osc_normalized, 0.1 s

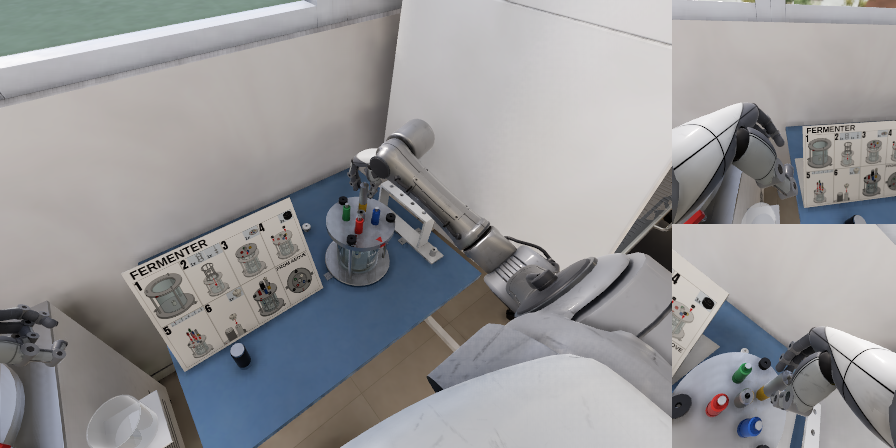R 619 -471 1032, 2 0 -100, 100 7 2, 30, tips 15 26 134, 26 72 135, 8 73 136, -11 45 63. L 538 203 1123, 12 -56 -82, -98 -21 0, 18, tips 16 -27 122, 18 -75 123, 7 -47 80, -11 -43 71. Base. Head -34 48. Camera 120 -44 1618, 55 -37 -75, -56 -83 0

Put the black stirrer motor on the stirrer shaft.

[0.000, 0.001, 0.018, 0.000, 0.000, 0.000, 0.38, 0.001, 0.010, 0.000, 0.000, 0.000, 0.000, -0.005, -0.007, -0.001, 0.000, -0.005, 0.013, 0.000, 0.000, 0.000, 0.000, 0.000, 0.000, 0.66, 0.000, 0.000, 0.000, 0.000, 0.000, 0.000, 0.000, 0.000, 0.000, 0.000, 0.000, 0.000, 0.000, 0.000, 0.000, 0.000, 0.000]
